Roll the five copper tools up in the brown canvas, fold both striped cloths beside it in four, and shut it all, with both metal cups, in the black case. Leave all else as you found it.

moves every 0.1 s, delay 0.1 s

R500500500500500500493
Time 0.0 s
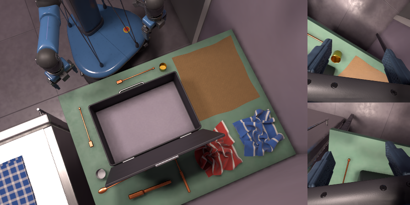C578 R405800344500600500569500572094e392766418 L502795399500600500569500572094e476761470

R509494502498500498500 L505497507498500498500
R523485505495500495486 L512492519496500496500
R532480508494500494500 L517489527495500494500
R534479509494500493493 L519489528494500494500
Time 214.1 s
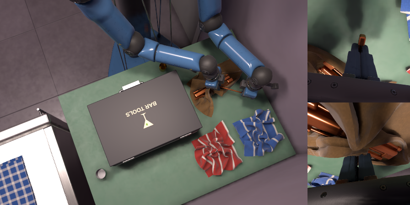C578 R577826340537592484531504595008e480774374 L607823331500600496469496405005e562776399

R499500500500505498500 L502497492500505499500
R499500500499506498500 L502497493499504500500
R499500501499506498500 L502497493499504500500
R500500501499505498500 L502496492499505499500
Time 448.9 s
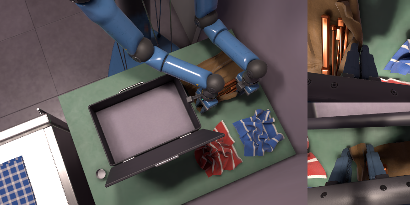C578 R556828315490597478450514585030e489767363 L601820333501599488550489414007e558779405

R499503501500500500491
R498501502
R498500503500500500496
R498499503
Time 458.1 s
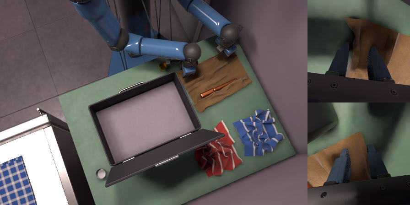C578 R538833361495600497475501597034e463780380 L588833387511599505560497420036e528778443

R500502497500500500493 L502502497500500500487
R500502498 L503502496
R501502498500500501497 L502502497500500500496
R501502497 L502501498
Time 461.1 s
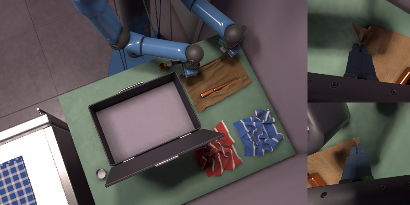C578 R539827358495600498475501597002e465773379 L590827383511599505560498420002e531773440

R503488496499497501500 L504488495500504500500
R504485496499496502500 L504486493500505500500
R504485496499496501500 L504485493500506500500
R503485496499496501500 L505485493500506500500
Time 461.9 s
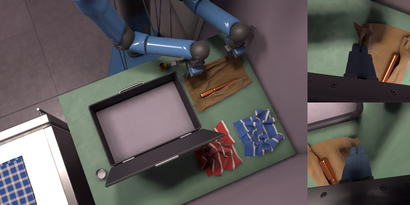C578 R542815353492599493466504594002e471772378 L593815378512599502548496412002e535774435

R504489493496499501500 L504489493497502498500
R504489493496499500500 L504489493497503499500
R504489493496498500500 L504488492497503499500
R503489493496498500500 L504488492497502498500
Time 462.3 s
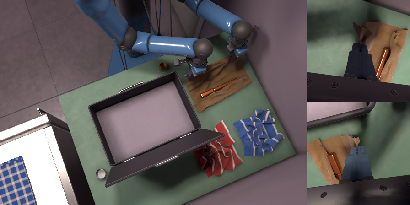C578 R544810350492599486463510593002e473771377 L595810374515599497544490411002e536775434

R503489493496499500500 L504489492497502498500
R504491491496499500500 L505491490497501498500
R505492490496499499500 L505492489496500498500
R505493489496500499500 L505492488496500499500
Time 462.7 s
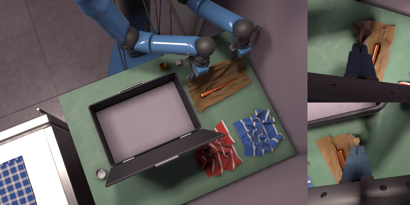C578 R546806346493598481462515591002e475770377 L597805370518598491542485411002e538775432

R504493489496500499500 L505492489496500499500
R504493489496500498500 L505493489497500498500
R504493489497500498500 L504492488497500498500
R504493489496500498500 L504492488496500498500
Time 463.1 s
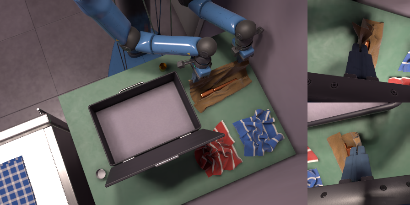C578 R548803341495597475463521590002e477769376 L599802365520597487542479412002e540775429

R504494490496500499500 L504493490496500498500
R503496494 L503495494
hold
hold
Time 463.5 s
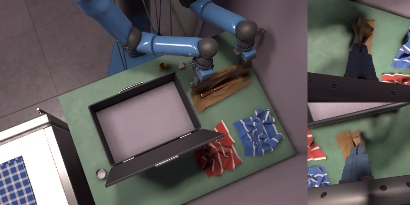C578 R549801339496596472463524590002e478769375 L601800362521596483542475413002e542775428

hold
R499500500500500499500
R500499500 L500499499
R501497497499500500500 L501497496499500500500
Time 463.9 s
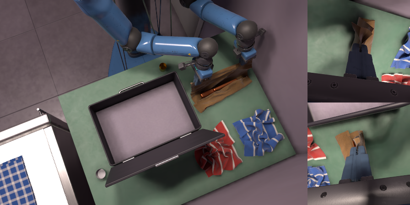C578 R549801339497596472463525590002e477769375 L601800362521596483542475413002e542775428

R503495493498500499500 L503495493498500499500
R504493491497500499500 L504495492497500499500
R504493491497500499500 L504494492497501499500
R503493492497500499500 L504493492497500498500
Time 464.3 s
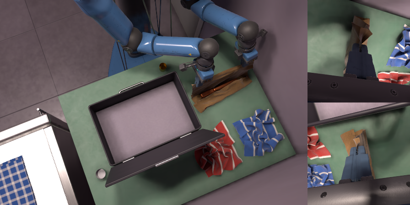C578 R550799335498595469463528589002e479768375 L602798358522595480541472413002e543776426

R503493492497500499500 L503493491497500498500
R504492492497500499500 L503494491497500499500
R503493492497500499500 L503494493498500499500
R502496495 L502496496499500499500
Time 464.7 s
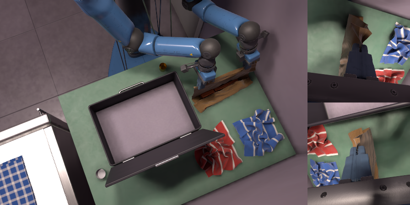C578 R552795331499594465464533587002e480768374 L604795355524594476541468415002e545776425

hold
hold
hold
hold
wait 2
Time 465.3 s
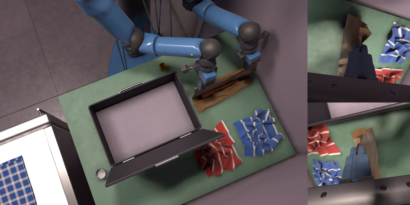C578 R552795331499593464464533587002e481768374 L604795354525594476540467415002e545776424

R503502493 L503502492
R506505485 L506504484
R507505482 L508505481500501500500
R507505482 L508506482
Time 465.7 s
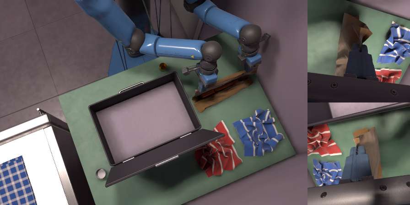C578 R554797327499593464464533587002e483766372 L605796350525594476540467415002e548775420

R507505483 L507506483
R507505484 L507504483
R507505484 L507504482499501500500
R506505483 L507506483
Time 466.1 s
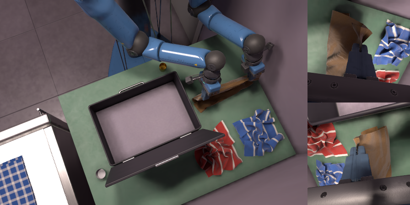C578 R557799319499593464464533587002e486764368 L609799342525594476540467414002e552775415

R506508485 L506508485
R505511487 L505511487
R504512488499500499500 L505511488499500499500
R505512489 L505511489
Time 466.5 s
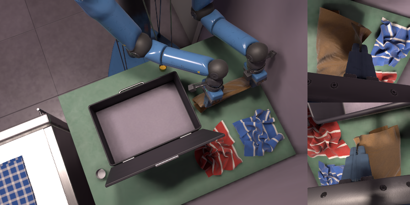C578 R560803313499593464464533587002e488762365 L612803335524594475539467414002e554774411

R505511489 L504512489
R505511488 L504512488
R505512488 L505512488
R504513489499500499500 L505512489499500500500
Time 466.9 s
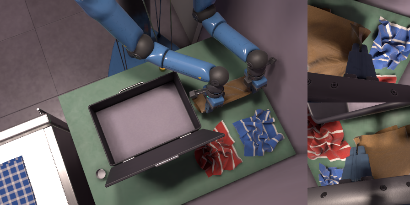C578 R562809308500593464464534587002e490760363 L614808330525593474539466414002e556774408

R504513491 L504513491
R502515494499500500500 L502515493499500499500
R502516495499500500500 L502516495499500499500
R502516495 L502517495
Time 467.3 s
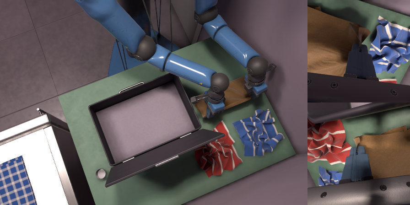C578 R563816304500593463464535587002e492759361 L615815326525593474539465415002e556773407

R502516495499500499500 L502517495499500500500
R502516495 L502516495
R500515499 L501515498499500499500
R499515502 L499515501
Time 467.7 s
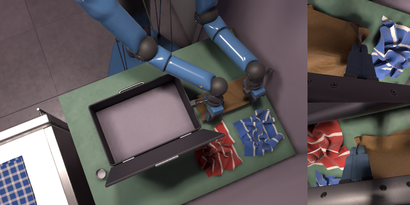C578 R564823302501592462465536586002e493758360 L616823324525593473539464415002e557773406

R498515504 L499515502
R498513504 L499513502
R499508503 L499508502
hold
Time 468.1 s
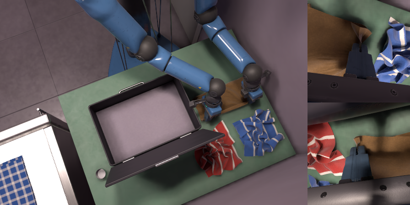C578 R563829303501592462465536586002e493758360 L616829324526593472539464415002e556773407

R500500500
hold
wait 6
R500499500499500500510 L500499500500500500510
R500499500499500501512 L501499499500500500512
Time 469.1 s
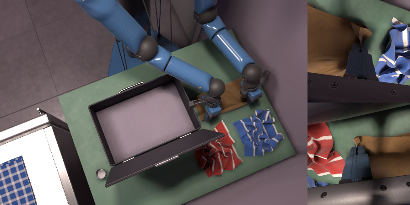C578 R564829303501592462465536586002e493758361 L616829325526593472539464415002e556773407

R500499500 L501499499
R501498499500501501500 L500499499
R502498496499501501500 L501499496499500500500
R503499493498500500500 L503499492498500499500
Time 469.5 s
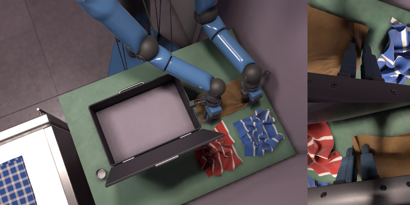C578 R564829303499592461465536586014e495756360 L616829324526592472539464415014e557773407

R503500491497500500500 L504500491498500499500
R503499490497500500500 L504500491498500499500
R504499491498501500500 L504500490498500499500
R504498492498501500500 L503499491498500499500
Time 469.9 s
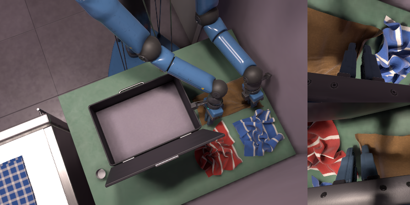C578 R565829299499590457465540585014e498754358 L618829320527591469538460416014e558772404

R501492496 L502491495
R500485501 L500483500
R499482503500500499500 L499480502
R499482503 L499482503
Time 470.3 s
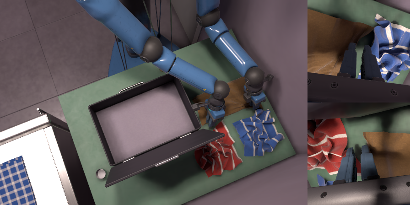C578 R566824297499590456465541584014e496755359 L619824318528591468538459417014e558772404

R498490501 L499489501
R500497500
hold
hold
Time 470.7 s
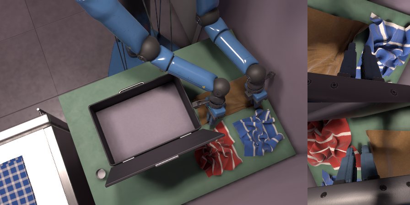C578 R566821298499590456466541584014e495756359 L618820319528591468538459417014e558772404

R498498513504499500520 L492498512503501503520
R497496527508499501540 L484496525506502505540
R496495532509499501500 L482496529507502505500
R497495531509499500540 L482496529508502505540
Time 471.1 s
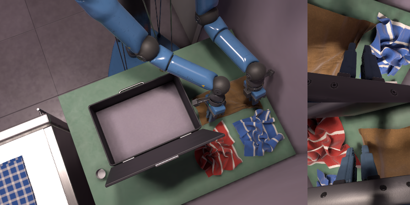C578 R565820305499593463464534587015e493758362 L614819325523593473538466414027e556774408

R496497531510499501540 L482496528508502506540
R497496530510499501540 L483496528508501506540
R497496530510499501540 L483496528508501506531
R497496529509499501529 L483496526507502506500
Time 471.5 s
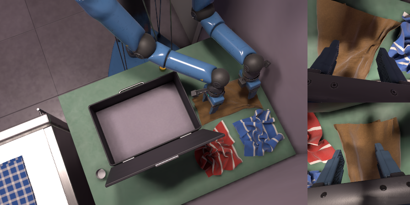C578 R564818319499597477463521590073e491761365 L606818338515598484538479410084e553775413

R498497518506500501500 L489497516
L496499506502500501500
hold
hold
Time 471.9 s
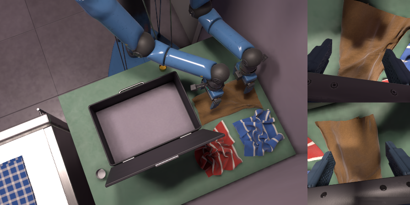C578 R563817326498599484462514592094e490761366 L602817344510599488538485409094e552775414

R500500500
L500500500
R499500501
Re499496500 L500500500e499495501
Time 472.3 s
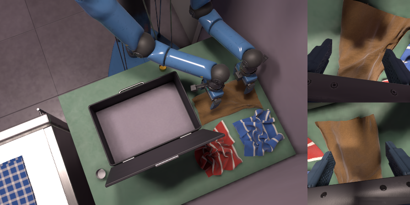C578 R563817325498599484462514592094e490761366 L602817343510599489538486409094e552775414

R500501500e499490500 L500501500e499490502
Re500486500 Le498486502
Re500484500 Le498484502
R500499500e500483500 Le499483502
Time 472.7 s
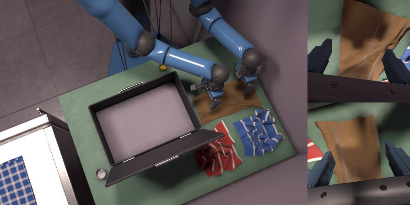C578 R563817325498599484462514592094e490755366 L603817343510599489538486409094e551769415

Re500483500 L500499500e499484502
Re500485500 Le499486501
R500499500e500489500 Le499489501
Re500494500 L500499500
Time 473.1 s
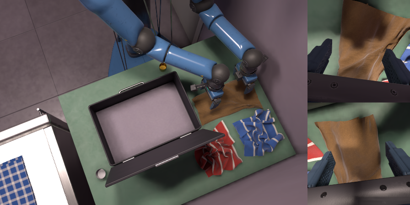C578 R563817325498599484462514592094e491749365 L603817343510599489538486409094e551763415

hold
hold
R501506500502500500500 L500506500502500501500
R501512500504500501500 L500513500505500502500
